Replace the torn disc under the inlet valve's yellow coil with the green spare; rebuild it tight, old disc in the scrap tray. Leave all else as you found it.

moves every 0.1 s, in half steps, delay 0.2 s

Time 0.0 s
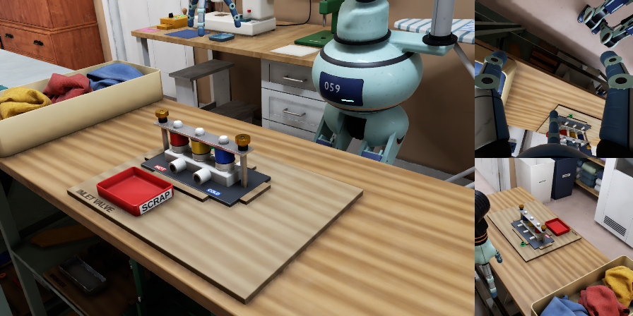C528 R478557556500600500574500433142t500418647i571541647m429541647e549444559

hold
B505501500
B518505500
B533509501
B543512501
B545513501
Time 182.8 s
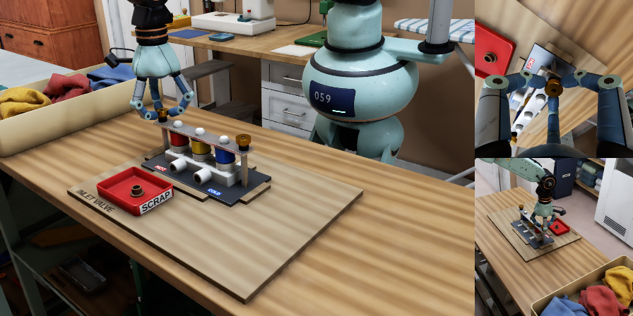C528 R459581449500600500561500579029t500477632i520510633m480511632e517476499

R500500500500450500500i501502499
R500500500500406500500i500501500
R500500500500384500500i500501500
R500500500500380500500
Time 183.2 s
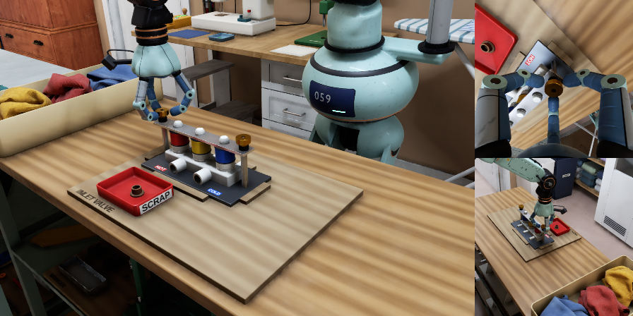C528 R459581449500600500528500596032t500476632i521512632m479512632e517476499

R500500500500380500500
R500500500500382500500
R500500500500382500500
R500500500500380500500
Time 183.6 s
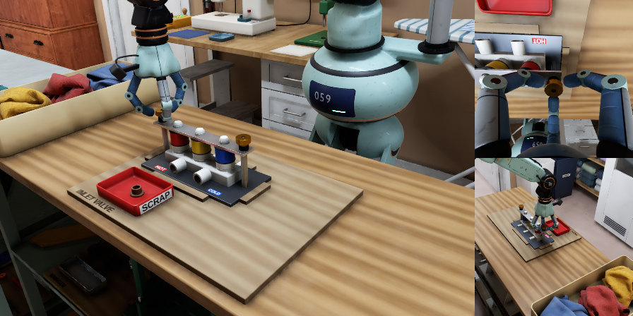C528 R459581449500600500452500588032t500476632i521512633m479512632e517476499

R500500500500378500500
R500500500500380500500
R500500500500382500500
R500500500500380500500
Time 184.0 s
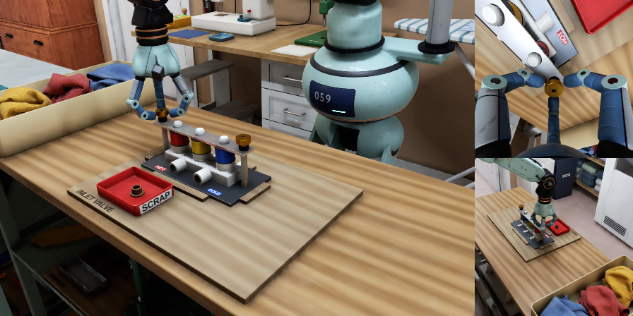C528 R459581449500600500400500507032t500476632i521512633m479512632e517476499

R500500500500378500500
R500500500500380500500
R500500500500380500500
R500500500500382500500
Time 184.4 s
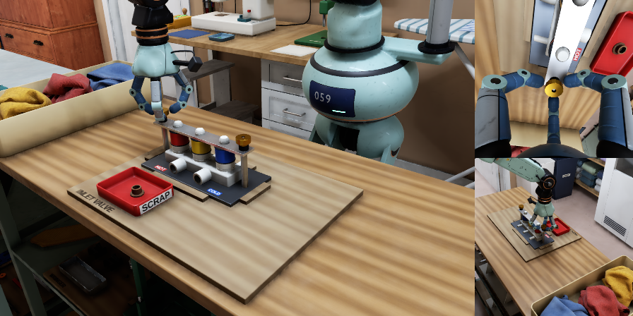C528 R459581449500600500433500426032t500476632i521512633m479512632e517476499

R500500500501380501500
R500500500501380501500
R500500500500380500500
R500500500500380500500
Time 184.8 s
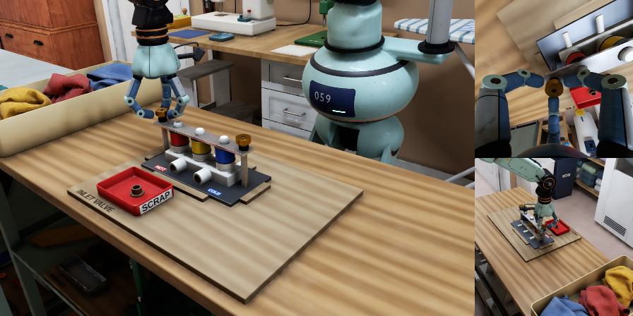C528 R459581449499600500516500401032t500476632i521512633m479512632e518476499

R500500500500380500500
R500500500500380500500
R500500500500380500500
R500500500500380500500
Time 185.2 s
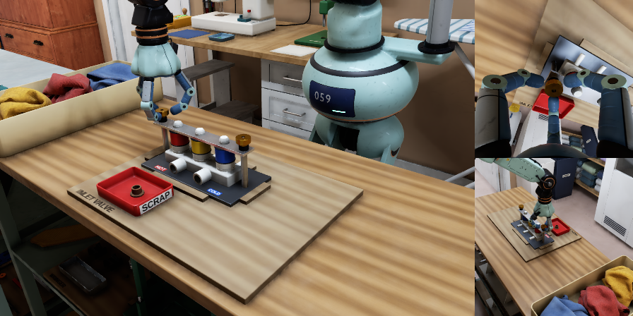C528 R459581449500600499581500441032t500476632i521512633m479512632e517476499

R500500500500378500500
R500500500500388500500t500505500i496498500m504498500
R500500500500430500500
Ri496498500m504498500
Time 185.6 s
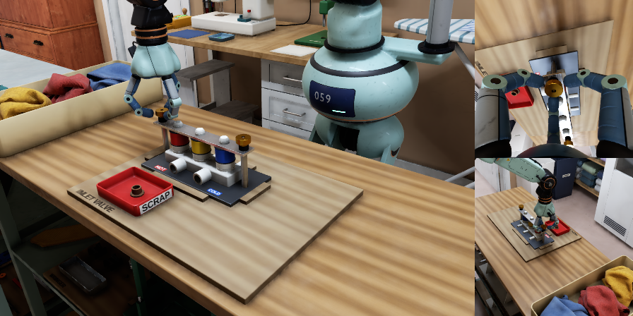C528 R459581449501600500593500536031t500476632i521512633m479512632e517477499

Rt500503501i496497500m504498500
Rt500500501i496497500m504498500
Rt500499500i498499499m502499499
Rt500502497i494497495m506497496
R499500499500508500500t500506495i490495492m509495493
R499500499500550500500t500507496m510494493
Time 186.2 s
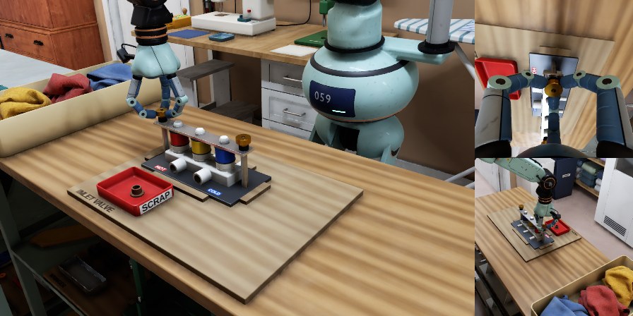C528 R459581449501600500589500545023t500480633i517509633m483509633e517476499

R499498499500594500500
R500498500501616501500
R500498500501620501500
R499498499500620500500t500505497m508494494
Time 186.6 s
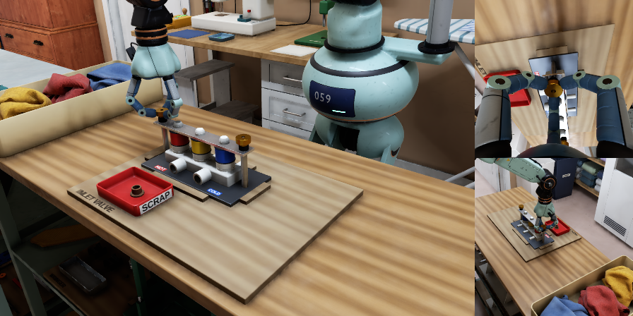C528 R459581449501600500600499500020t500482631i516509632m484509632e517476499

R499498499500620500500
R499498501500620500500
R499498501500620500500
R499498501500620500500
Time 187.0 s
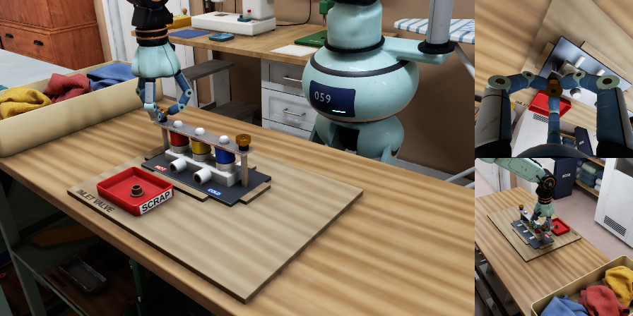C528 R460581449500600500571500429020t500482631i516509632m485509631e517477498

R500498500500622500500
R500498500500620500500
R499498501500618500500
R499498501500620500500
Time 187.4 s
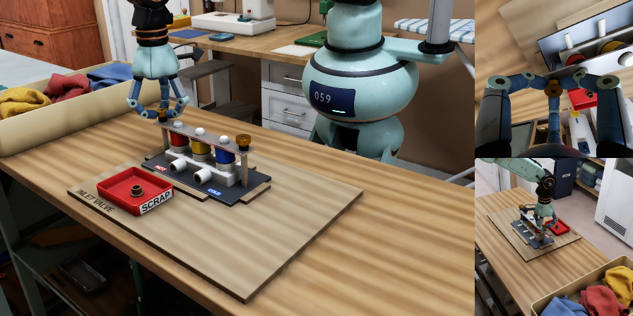C528 R459581449500600500477500403020t500481631i516509632m484509631e517477498

R499498501500620500500
R500498500500620500500
R501498501500620500500
R501498501500620500500
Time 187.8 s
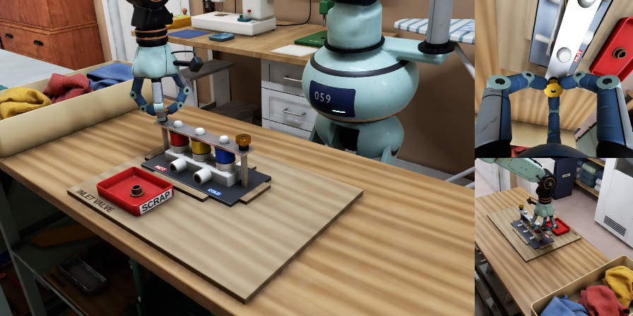C528 R459581449500600500410500457020t500481631i516509632m485509631e517477498

R500498500500620500500
R500498500500620500500
R500498500499620501500
R500498500499620501500
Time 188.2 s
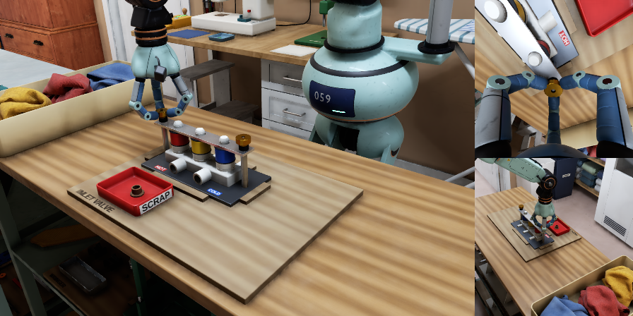C528 R459581449501600500410500543020t500481631i516509631m484509631e517477498

R500498500500618500500i491496495m508493495
R500498500500618500500
R501498499500620500500
R501498499500620500500
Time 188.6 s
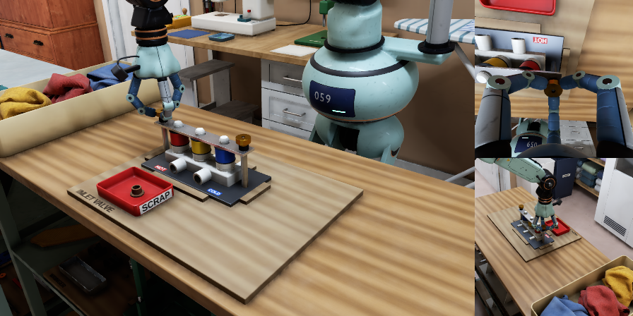C528 R459581449500600500477500597020t500481631i516509631m484509632e517477499

R501500499500612500500t500504498i493496496m506495496
R500500500500572500500t500501500i497499499m502498499
Rt500499500i501500500m499500500
R499500499500504500500t500497500i503502500m497501500
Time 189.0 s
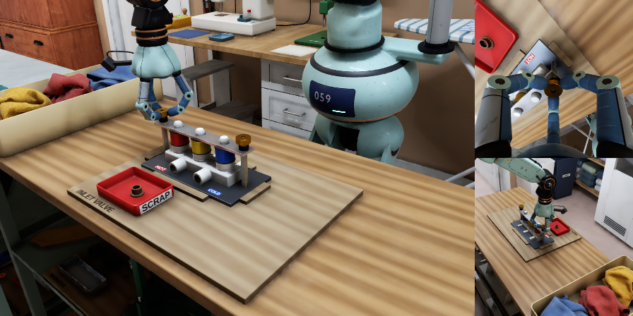C528 R459581449500600499556500583021t500481631i516509632m484509632e517476499

Rt500496500i503502500m497502500
R501500499
Rt500498500
Ri502501500m498501500
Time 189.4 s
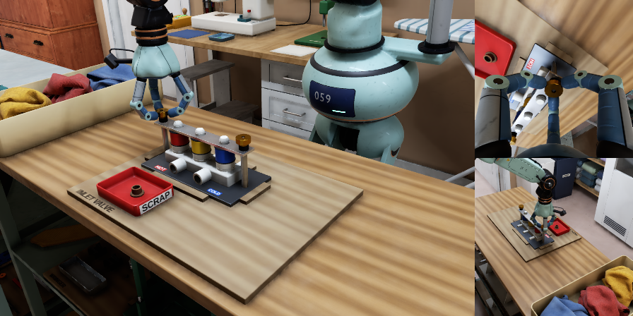C528 R459581449500600499560500580026t500479632i518510632m481510632e517476499

hold
R499500501500474500500t500499501m499501500
R500500500500426500500
R500500500500392500500
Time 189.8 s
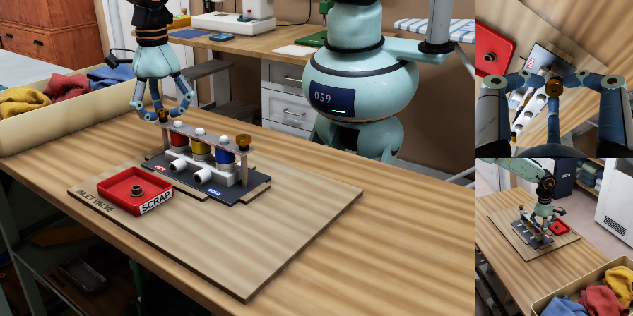C528 R459581449500600499559500581031t500477632i520512632m479511632e517476499

R500500500501382501500
R500500500500380500500
R500500500500380500500
R499500501500380500500
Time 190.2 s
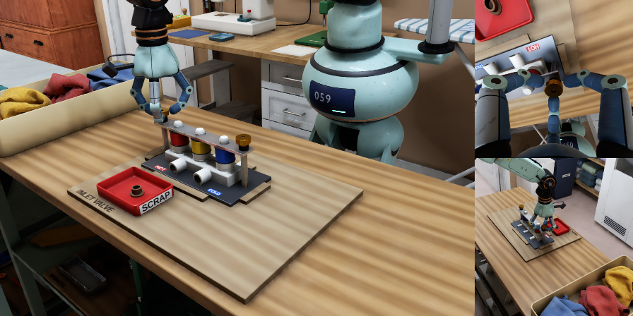C528 R459581449500600500473500596032t500476633i521512632m479512632e517477498

R500500500500380500500
R500500500500380500500
R500500500500380500500
R500500500500380500500
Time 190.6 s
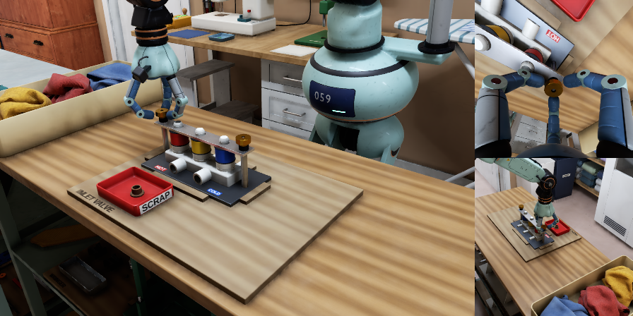C528 R459581449500600500408500539032t500476633i521512632m479512632e517477498

R500500500500378500500
R500500500500378500500
R500500500500382500500
R500500500500380500500
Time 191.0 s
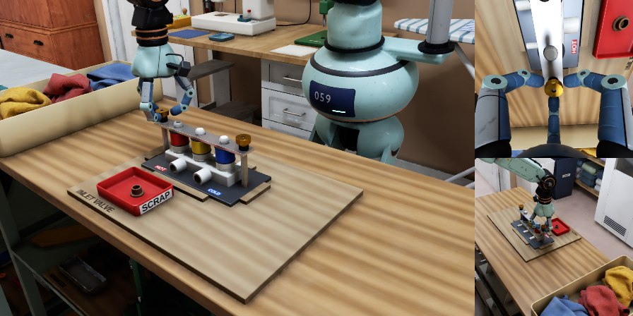C528 R459581449500600500412500453032t500476633i521512632m479512632e517476499

R500500500500380500500
R500500500500380500500
R500500500501380501500
R500500500501380501500
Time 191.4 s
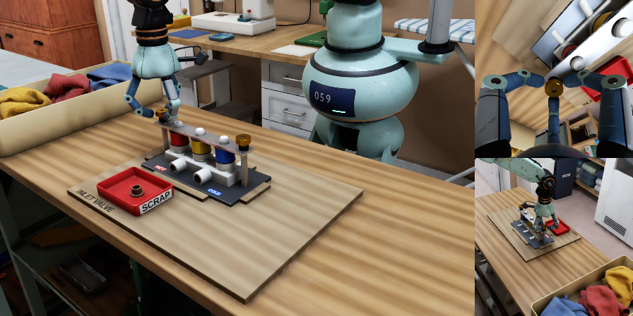C528 R459581449500600500482500402032t500476633i521512632m479512632e517476499

R500500500500382500500
R500500500500380500500
R500500500500380500500
R500500500500380500500
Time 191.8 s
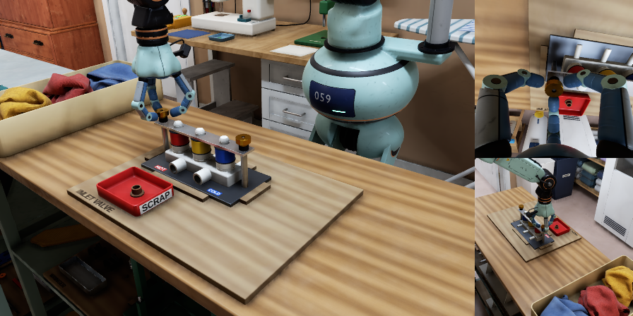C528 R459581449500600500566500425032t500476633i521512632m479512632e517476499

R500500500500380500500
R500500500500382500500
R500500500500380500500
R500500500500406500500t500506500i496498500m504498500
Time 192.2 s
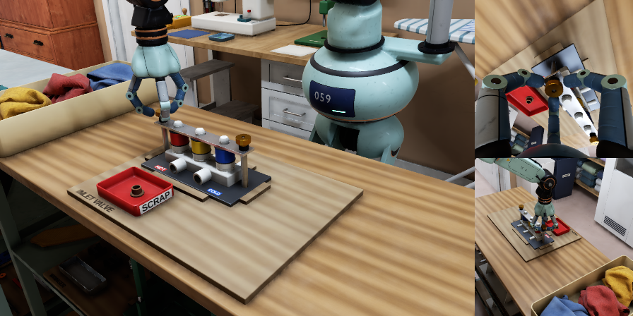C528 R459581449500600500600500504032t500476633i521512632m479512632e517477499

R500500500500454500500
Ri496498500m504498500
Rt500499500i496498500m504498500
Ri496498500m500499500
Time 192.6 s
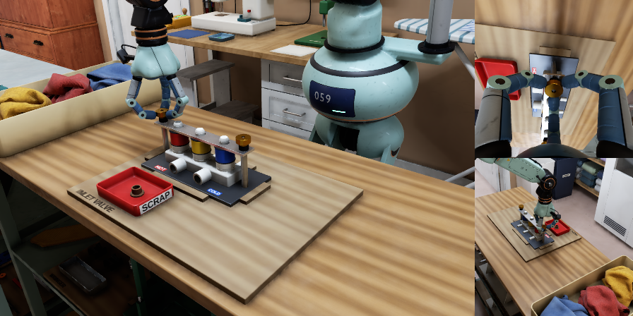C528 R459581449500600500589500545024t500480633i518510632m482510633e517477499

Rt500499500i499500500m501499500
Rt500503498i496498497m505497497
R500500500500528500500t500505497i495497496m507497496
R500500500500574500500t500504498i496498497m505497497
R500500500500608500500i495498497m505497497
R500500500500618500500t500504498i493498496m506496496
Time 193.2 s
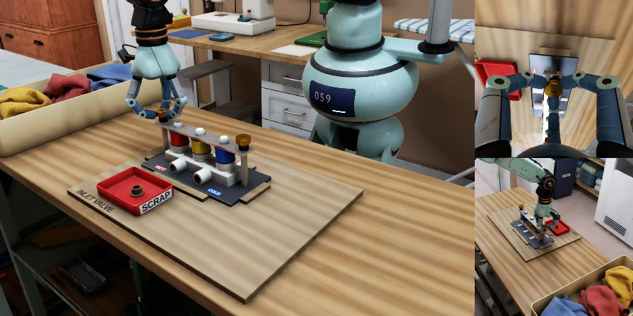C528 R459581449500600500595500531022t500480632i516508632m484510632e517477499

R500500500500618500500t500505497i492497495m507495495
R500500500500620500500t500506497i491497495m508494494
R500498500500620500500i490496494m509493494
R499498499500620500500t500506497
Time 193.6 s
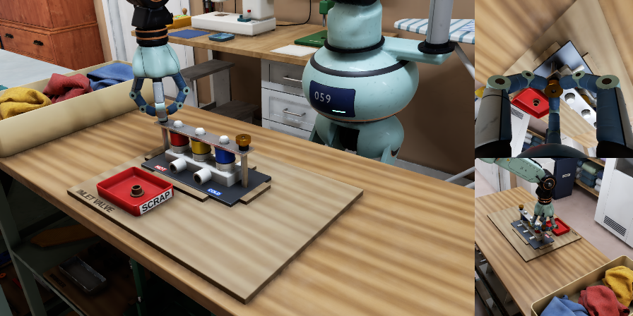C528 R459581449500600499585500447021t500481632i516508632m484510632e517476499

R499498499500618500500i490496494
R500498500500620500500
R500498500500622500500i489497494
R500500500500620500500
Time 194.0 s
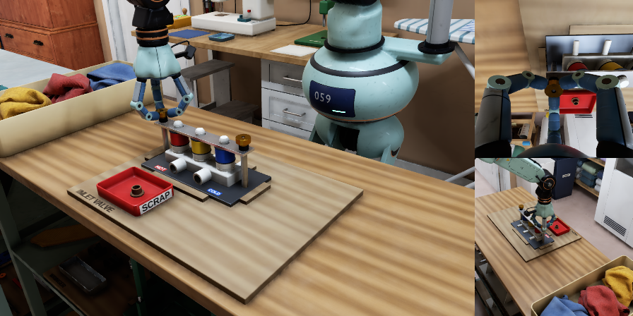C528 R460581449499600500512500401020t500481632i516508632m484510632e517476498

R499500501500620500500
R499498501500620500500
R499498501499620499500
R499500501499620499500
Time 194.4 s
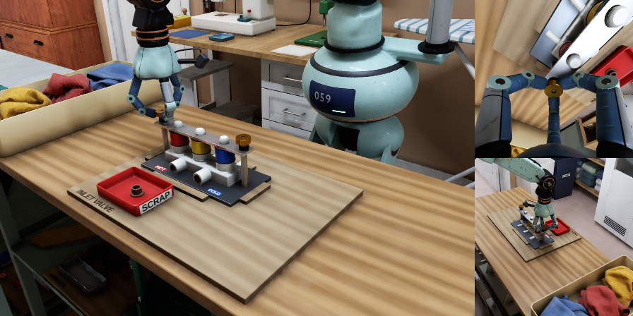C528 R460581449499600500429500429020t500481632i516508632m484509632e517477498

R499500501500620500500
R499498501500620500500
R500500500500620500500
R500500500500618500500
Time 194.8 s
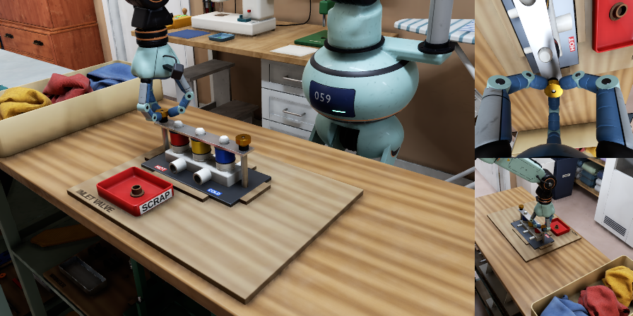C528 R459582449500600500401500511020t500481632i516508632m484509632e517477498

R501498501500620500500
R501500501500620500500
R501500501500622500500
R501498501500620500500
